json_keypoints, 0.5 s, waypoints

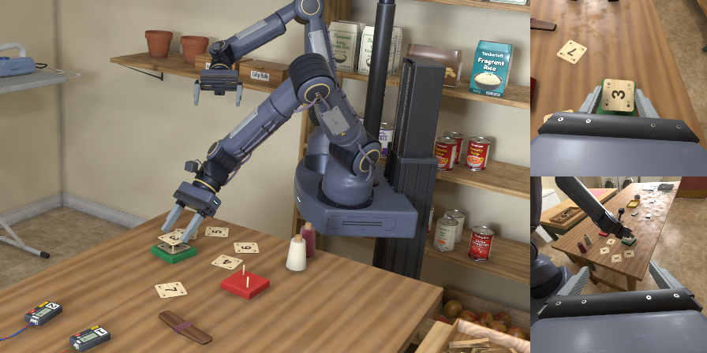R 431 -24 288, 6 89 -46, 99 -9 -5, 110. L 524 397 58, 50 47 -73, 69 -73 0, 60. Camera 469 1885 738, -10 -94 -33, -99 8 7
{"right": {"points": [423.4, -130.0, 342.7, 366.3, -17.6, 290.5, 495.6, -29.8, 284.6]}, "left": {"points": [464.0, 340.5, 145.0, 551.2, 367.9, 57.6, 496.5, 425.9, 57.7]}}

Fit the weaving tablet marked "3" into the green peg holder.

{"right": {"points": [423.4, -130.3, 342.7, 366.2, -17.8, 290.5, 495.5, -30.1, 284.6]}, "left": {"points": [463.8, 340.5, 128.7, 550.1, 369.0, 41.3, 497.3, 425.0, 41.4]}}
